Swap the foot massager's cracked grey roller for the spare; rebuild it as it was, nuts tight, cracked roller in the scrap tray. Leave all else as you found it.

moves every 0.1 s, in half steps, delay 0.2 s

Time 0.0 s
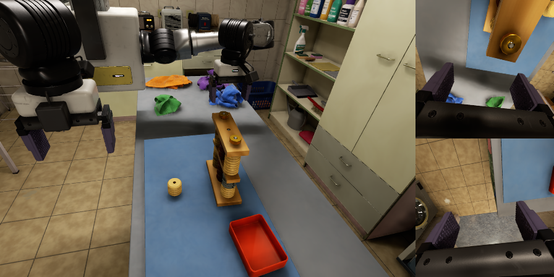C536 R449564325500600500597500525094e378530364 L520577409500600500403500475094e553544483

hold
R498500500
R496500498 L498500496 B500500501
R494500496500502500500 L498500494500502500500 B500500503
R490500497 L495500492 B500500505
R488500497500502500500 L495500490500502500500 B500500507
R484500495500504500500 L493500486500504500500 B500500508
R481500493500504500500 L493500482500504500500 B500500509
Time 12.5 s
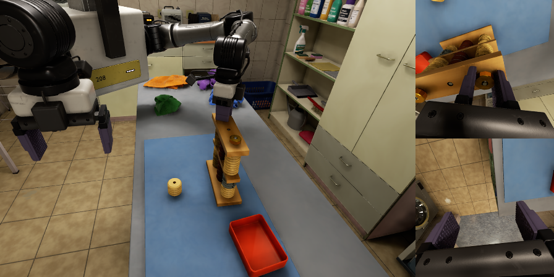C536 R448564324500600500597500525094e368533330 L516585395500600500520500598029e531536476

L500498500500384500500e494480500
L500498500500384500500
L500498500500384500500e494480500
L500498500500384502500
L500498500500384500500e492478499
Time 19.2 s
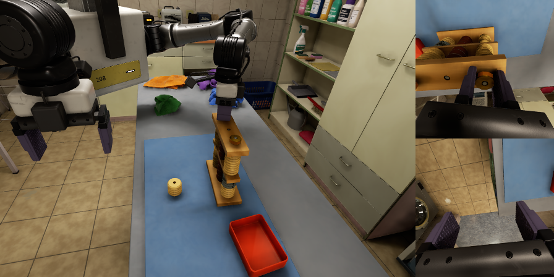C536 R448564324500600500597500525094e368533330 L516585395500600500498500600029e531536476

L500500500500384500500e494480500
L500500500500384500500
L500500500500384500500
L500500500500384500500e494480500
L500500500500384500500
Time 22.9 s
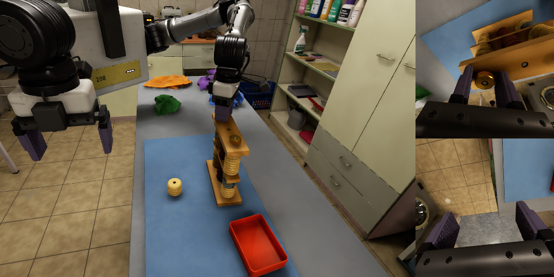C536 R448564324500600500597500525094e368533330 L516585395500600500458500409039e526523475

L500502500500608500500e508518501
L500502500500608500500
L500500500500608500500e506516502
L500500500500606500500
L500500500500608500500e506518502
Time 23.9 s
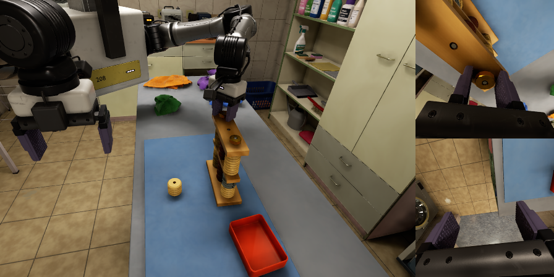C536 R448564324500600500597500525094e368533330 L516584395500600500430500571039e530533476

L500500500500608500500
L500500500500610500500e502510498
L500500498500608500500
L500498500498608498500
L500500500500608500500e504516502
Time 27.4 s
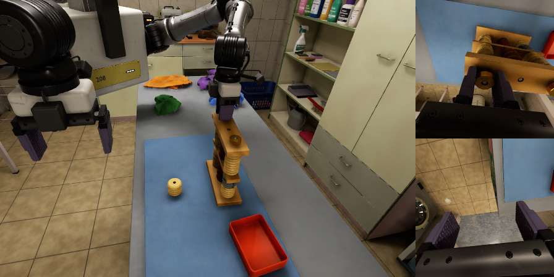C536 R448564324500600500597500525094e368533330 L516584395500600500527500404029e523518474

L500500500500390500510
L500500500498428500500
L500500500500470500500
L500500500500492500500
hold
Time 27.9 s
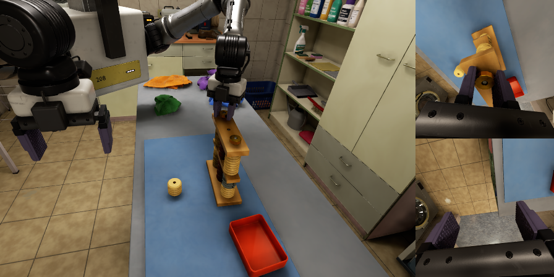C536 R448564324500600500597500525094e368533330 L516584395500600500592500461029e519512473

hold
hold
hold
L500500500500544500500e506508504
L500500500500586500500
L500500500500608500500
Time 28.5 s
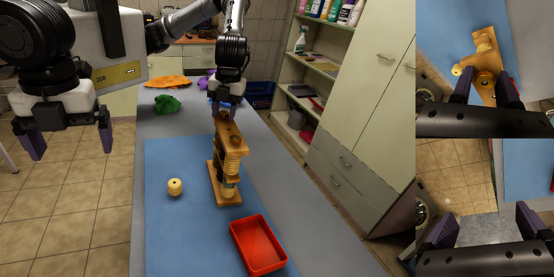C536 R448564324500600500597500525094e368533330 L516584395500600500594500465039e519511473

L502500500500608500500e519526507
L502500500500608500500
L500500500498608500500e514522505
L500500500500608500500
L500500500500610500500
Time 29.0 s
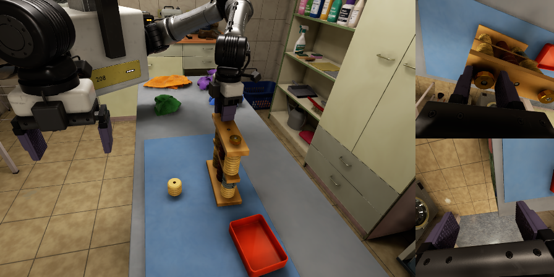C536 R448564324500600500597500525094e368533330 L516584395500600500526500403039e523518474

L500500500500608500500e512524503
L500500500500608500500
L500500500500608500500e508518503
L500502500500608500500
L500500500498608500500
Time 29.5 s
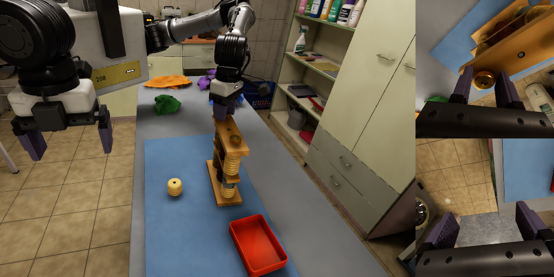C536 R448564324500600500597500525094e368533330 L516584395500600500435500424039e527524475

L500502500500608500500e506516502
L500500500500610500500
L500500500500608500500
L500500500500608500500e506518502
L500500500500608498500
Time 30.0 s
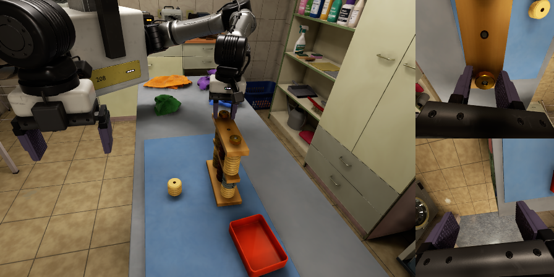C536 R448564324500600500597500525094e368533330 L516584395500600500401500511039e529529476

L500500500500610498500
L500500500500610500500e504512502
L500500500500608500500
L500500500500608500500
L500502500500610500500e504516502
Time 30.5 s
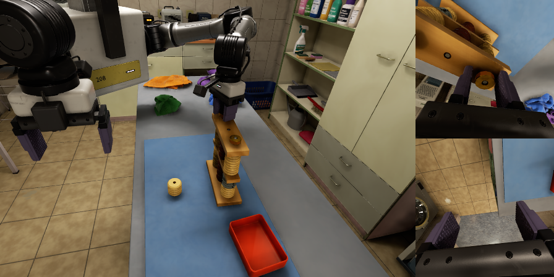C536 R448563324500600500597500525094e368533330 L516584395500600500453500589039e530534476

L500500500500608500500
L500500500500608500500
L500500500500608500500e502508500
L500500500500608500500
L500500500500600500461
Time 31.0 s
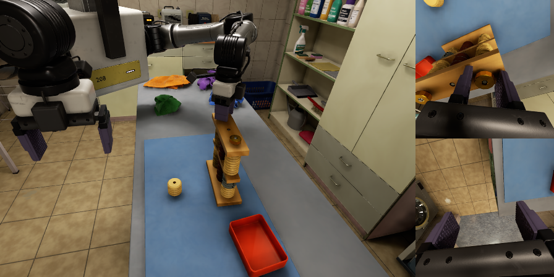C536 R448564324500600500597500525094e368533330 L516584395500600500547500588039e531538476

L500502500500564500500
hold
hold
L500500500500490500500
L500500500500454500500e498490502
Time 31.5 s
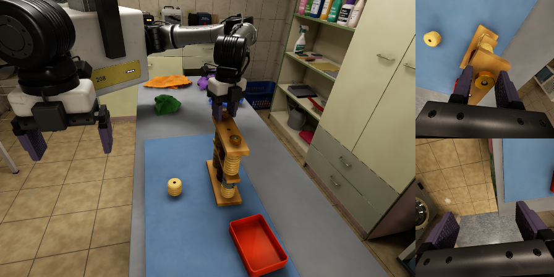C536 R448564324500600500597500525094e368533330 L516584395500600500587500549039e531540475

L500500500500414500500
L500500500500392502500
L500498500500386500500e498486504
L500500500500384500500
L500498500500384502500e496480502
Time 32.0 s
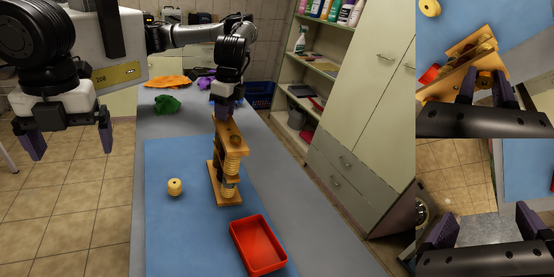C536 R448564324500600500597500525094e368533330 L516584395500600500543500590029e531539476

L500498500500382500500
L500500500500384500500
L500500500500384500500e496486500
L500500500500384500500
L500500500500382500500e494480500
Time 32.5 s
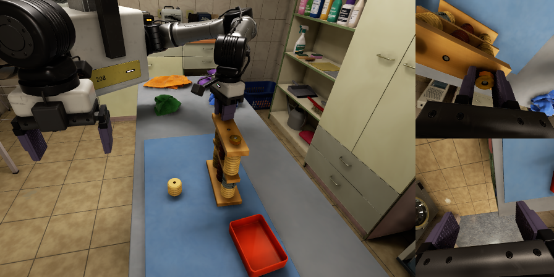C536 R448564324500600500597500525094e368533330 L516584395500600500444500583029e530534476

L500498500500382500500
L500498498500384500500e492476499
L500498498500384500500
L500498498500384500500e490476497
L500498498500384500500
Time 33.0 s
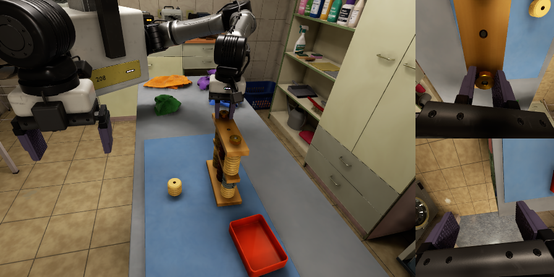C536 R448564324500600500597500525094e368533330 L516584395500600500400500493029e529530476

L500498500500384500500e490476499
L502498500500384500500
L502498498500384500500e488474497
L502498498500384500500
L502498500500382500500e486472495
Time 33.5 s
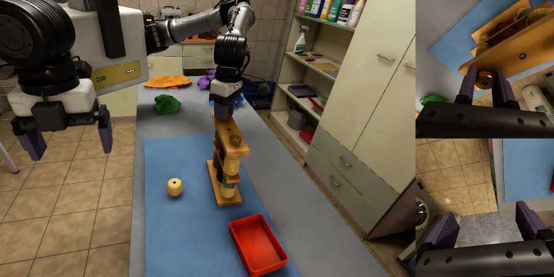C536 R448564324500600500597500525094e368533330 L516584395500600500447500415029e526524475

L502498500500382500500
L500498500500384500500e481470493
L500498500500384500500
L500498500500384500500
L500498500500390500510e479472491
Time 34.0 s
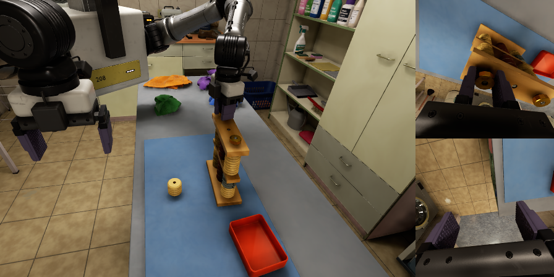C536 R448564324500600500597500525094e368533330 L516584395500600500555500417029e523517474

L500498500500428502500
L500498500500468500500
L500500500500492500500
hold
hold
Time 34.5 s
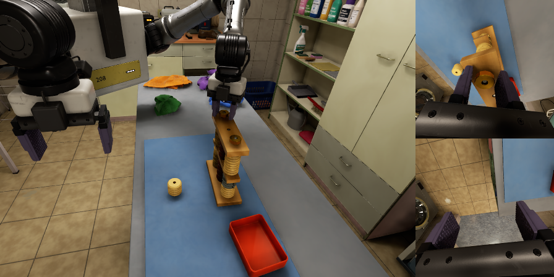C536 R448564324500600500597500525094e368533330 L516584395500600500594500467039e519512473

hold
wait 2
L500500500500546500500
L500500500500592500500e517522507
L500500500500614500500
L500498500500614500500e519526507
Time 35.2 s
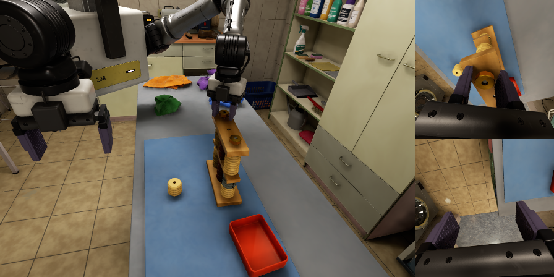C536 R448564324500600500597500525094e368533330 L516584395500600500590500457039e520513473

L500500500500614500500
L500500500500616500500e514526505
L502502500500616500500
L500500500500614500500e512522505
L500500500500614500500
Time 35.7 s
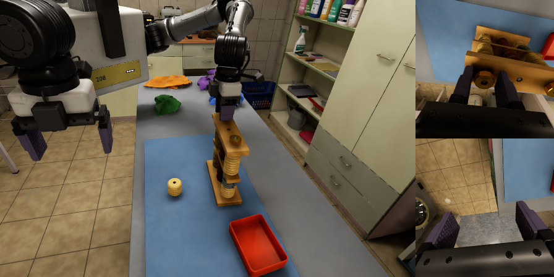C536 R448564324500600500597500525094e368533330 L516584395500600500510500401039e524520475

L500500500500616500500e510520503
L500502500500616500500
L500500500500614500500
L500500500500614500500e508520501
L500500500500616500500
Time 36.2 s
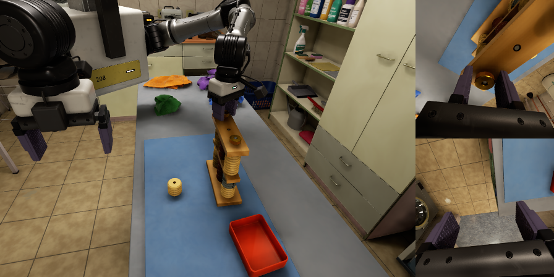C536 R448564324500600500597500525094e368533330 L516584395500600500420500440039e527526475

L500500500500616500500e506518502
L500500500500616500500
L500500500500614500500e504514502
L500500500500614500500
L500500500500614500500
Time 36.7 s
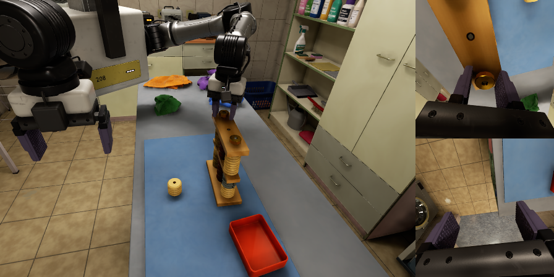C536 R448564324500600500597500525094e368533330 L516584395500600500408500538039e529532476

L500500500500614500500e504514502
L500500500498616500500
L500500500498614500500e504512502
L500502500500614500500
L500500500500616498500e502510498
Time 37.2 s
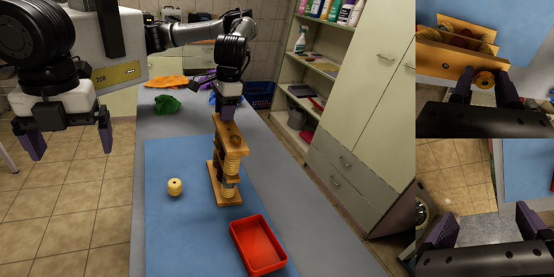C536 R448564324500600500597500525094e368533330 L516584395500600500485500599039e531536476

L500500500500616500500
L500500500500606500461
L500502500500568500500
hold
L500500500500502500500
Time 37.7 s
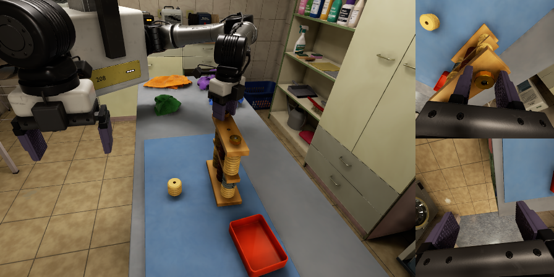C536 R448564324500600500597500525094e368533330 L516584395500600500576500566039e531540476

L500500500500490500500e498490500
L500500500500454500500
L500500500500418500500
L500500500500396500500e498490500
L500500500500392500500
